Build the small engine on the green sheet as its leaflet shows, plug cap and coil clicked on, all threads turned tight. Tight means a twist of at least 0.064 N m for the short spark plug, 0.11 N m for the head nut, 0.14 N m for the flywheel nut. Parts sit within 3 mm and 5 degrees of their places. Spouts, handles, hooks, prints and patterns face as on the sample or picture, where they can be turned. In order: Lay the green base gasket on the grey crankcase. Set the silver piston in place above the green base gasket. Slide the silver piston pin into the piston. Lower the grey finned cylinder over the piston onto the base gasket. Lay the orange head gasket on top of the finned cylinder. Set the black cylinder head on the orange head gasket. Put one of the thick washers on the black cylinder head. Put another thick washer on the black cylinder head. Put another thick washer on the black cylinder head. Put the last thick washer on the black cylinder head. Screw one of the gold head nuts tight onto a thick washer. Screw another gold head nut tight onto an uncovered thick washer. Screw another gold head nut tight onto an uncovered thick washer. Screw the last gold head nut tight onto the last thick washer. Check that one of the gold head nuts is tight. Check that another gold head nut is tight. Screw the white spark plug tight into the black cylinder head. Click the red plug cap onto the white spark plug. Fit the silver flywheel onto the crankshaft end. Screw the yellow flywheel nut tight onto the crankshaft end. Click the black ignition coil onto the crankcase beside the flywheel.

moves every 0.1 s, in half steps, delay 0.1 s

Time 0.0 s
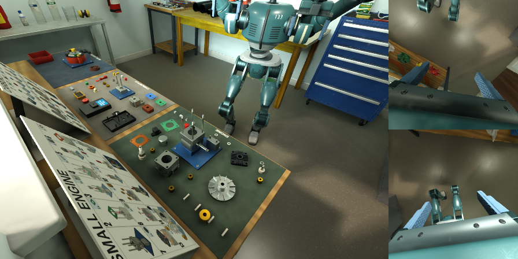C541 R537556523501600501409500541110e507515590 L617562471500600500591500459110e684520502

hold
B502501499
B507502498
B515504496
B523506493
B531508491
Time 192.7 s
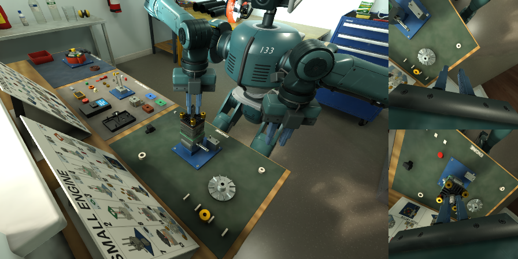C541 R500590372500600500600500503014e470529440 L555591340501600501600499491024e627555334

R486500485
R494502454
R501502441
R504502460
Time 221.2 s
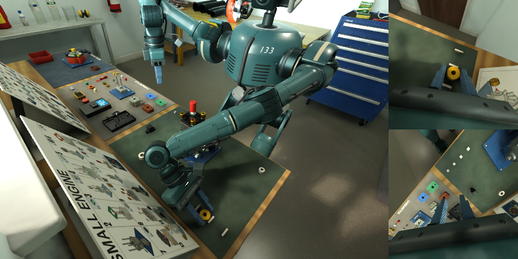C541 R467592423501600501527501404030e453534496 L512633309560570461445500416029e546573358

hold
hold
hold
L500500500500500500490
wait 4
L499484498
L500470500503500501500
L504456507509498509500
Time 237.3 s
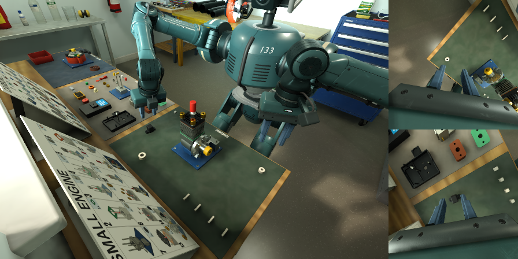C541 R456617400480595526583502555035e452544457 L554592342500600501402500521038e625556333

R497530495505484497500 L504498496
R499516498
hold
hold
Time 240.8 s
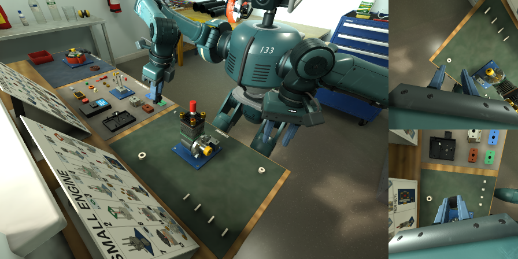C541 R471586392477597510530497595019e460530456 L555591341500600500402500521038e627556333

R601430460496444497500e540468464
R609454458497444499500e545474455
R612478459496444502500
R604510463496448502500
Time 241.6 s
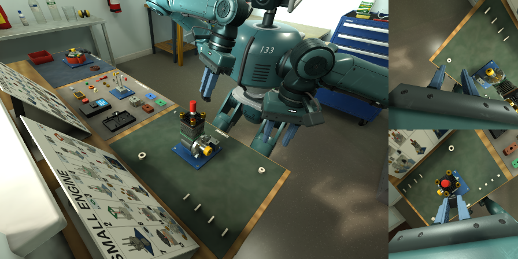C541 R511583376476596486453501588019e473529437 L555591341500600500402500521038e627556333

R531620486496452509500
R518612491497464508500
R509594495497480504500
R502568499498490501500
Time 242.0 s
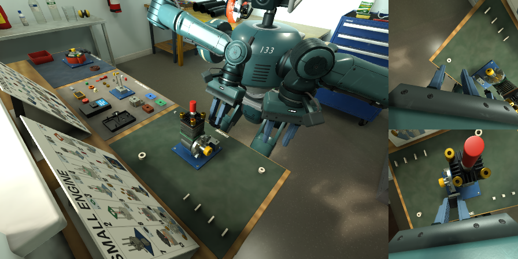C541 R517605374476594478430499571019e473536431 L555591341500600500402500521038e627556333

R500540500
R500518500
hold
hold
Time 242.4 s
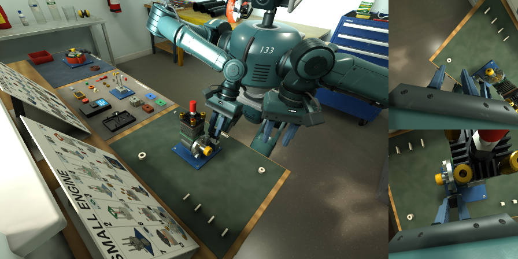C541 R518615374477594476427499568019e473541429 L555591341500600500402500521038e627556333

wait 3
R499498498
hold
R500498500
hold
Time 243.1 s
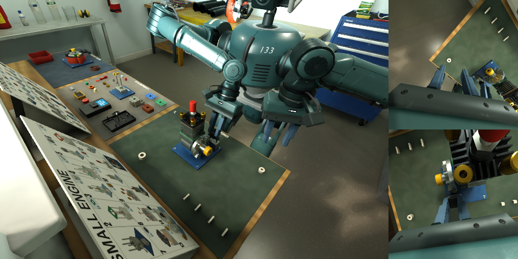C541 R517615374477594476427499568019e473541429 L555591341500600500402500521038e627556333

hold
R500504500
R498508501
R499510503501500502500
R501510502
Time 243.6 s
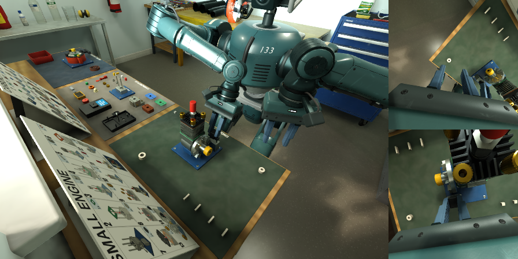C541 R517616374476594476427499568019e473541429 L555591341500600500402500521038e627556333

R500510500
R500508500
R500506500
hold
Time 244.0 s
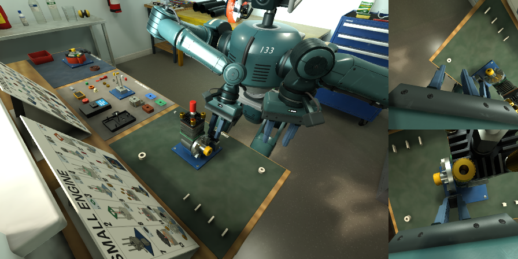C541 R517618374476594476427498568019e473542428 L555591341500600500402500521038e627556333

hold
hold
R500506500
R500514500
R500520500
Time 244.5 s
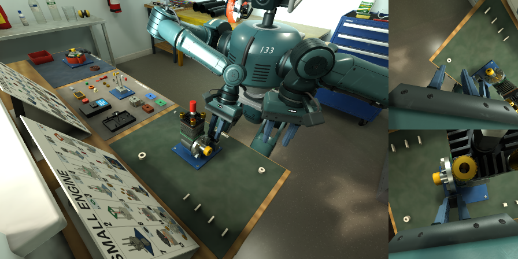C541 R517619374476594476427498568019e473543427 L555591341500600500402500521038e627556333

R500520500
R500528500
R498534501
R498534501
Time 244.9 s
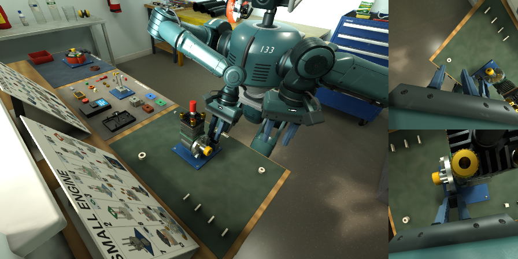C541 R517620374475594475427499568019e473543427 L555591341500600500402500521038e627556333

hold
R499526503
R501518502
R501510502
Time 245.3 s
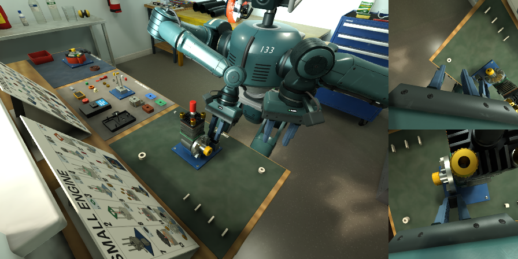C541 R517620374475594475427499568019e473543427 L555591341500600500402500521038e627556333

R501504502
hold
R501502502
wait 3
R501500502
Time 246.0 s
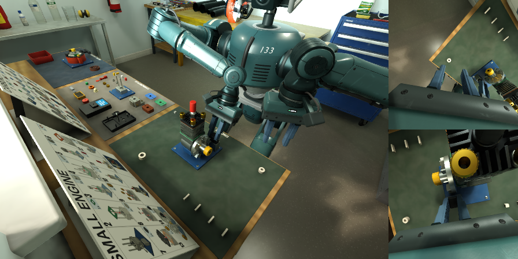C541 R517620374475594475427499568019e473543427 L555591341500600500402500521038e627556333

R501498502
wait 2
R500496500502500499511
hold
R501498502
hold
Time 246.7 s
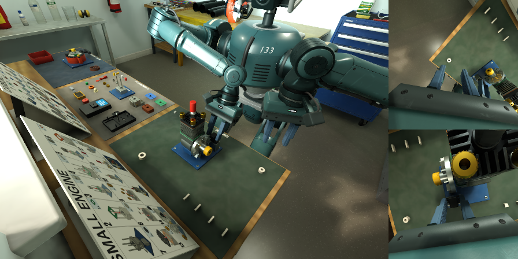C541 R517619374475594476427498568030e473543427 L555591341500600500402500521038e627556333

hold
hold
R504484503502500499540 L500500500500500500540
R507466510500500500540 L500500500500500500540
R506448521500500500540 L500500500500500500538
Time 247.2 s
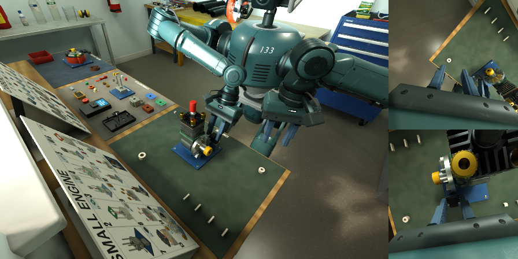C541 R518617374476594476427498568037e473541428 L555591341500600500402500521046e627556333

R502436539500500500538e490458534
R483430564e472454559
R466432587e455458583
R450442601e444468602
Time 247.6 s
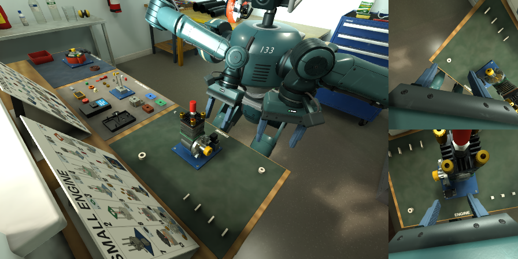C541 R517604385476594476427499568073e468533440 L555591341500600500402500521080e627556333

R444450607e443480614
R441456609e444492625
R440460607e449504629
R444470593e459514622
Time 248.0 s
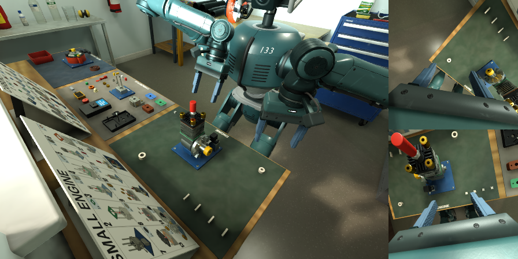C541 R506593406476594476427499568080e456530465 L555591341500600500402500521080e627556333

R452478578e471520607
R465486556e482518579
R480490535
R490496516
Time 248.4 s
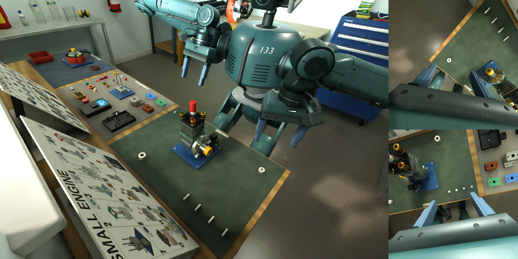C541 R497589421477594476427499568080e452534482 L555591341500600500402500521080e627556333

hold
hold
hold
hold
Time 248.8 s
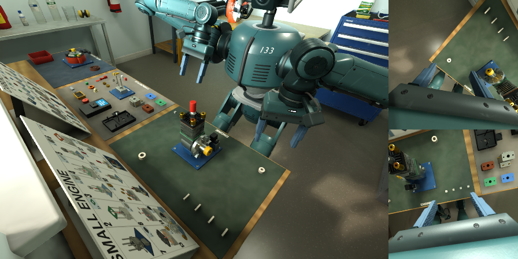C541 R496589422476594476427499568080e452534483 L555591341500600500402500521080e627556333

hold
hold
hold
hold
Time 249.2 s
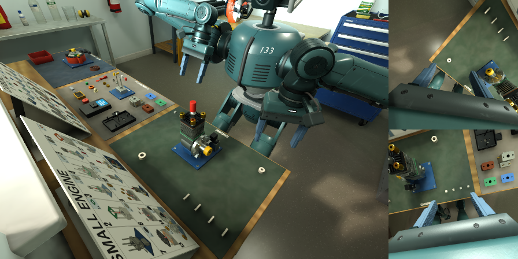C541 R496589422476594476427499568080e452534483 L555591341500600500402500521080e627556333

hold
hold
hold
hold
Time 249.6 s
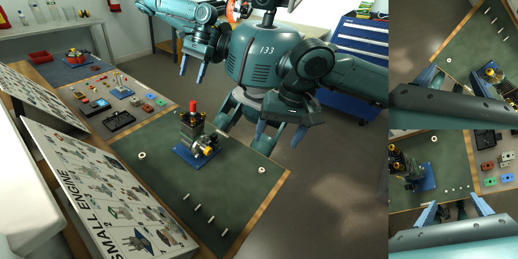C541 R496589422476594476427499568080e452534483 L555591341500600500402500521080e627556333

done
